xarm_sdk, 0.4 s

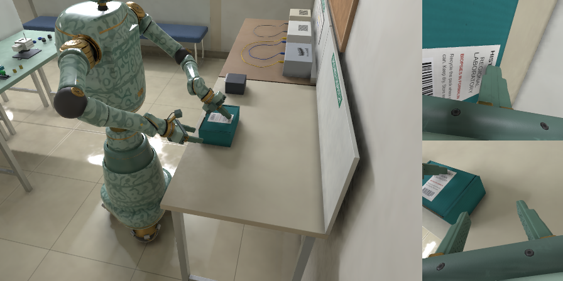R 488 -244 159, 68 52 -52, 61 -79 0, 68. L 578 6 95, 73 -2 -68, 68 -3 73, 0. Base. Camera 772 -1173 919, -18 75 -63, 98 22 -2
right.set_servo_cartesian([487.7, -244.2, 158.7, 179.7, -58.6, 37.8])
right.set_gripper_position(524)
left.set_servo_cartesian([578.5, 6.5, 94.5, 132.8, -0.3, 88.2])
left.set_gripper_position(0)
base.move(0.0, 0.0, 0.0)

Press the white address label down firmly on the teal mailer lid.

right.set_servo_cartesian([488.9, -244.1, 158.1, 179.7, -58.5, 37.7])
left.set_servo_cartesian([574.0, 6.5, 132.7, 133.4, 0.0, 88.2])
left.set_gripper_position(240)
base.move(0.0, -0.1, 0.0)
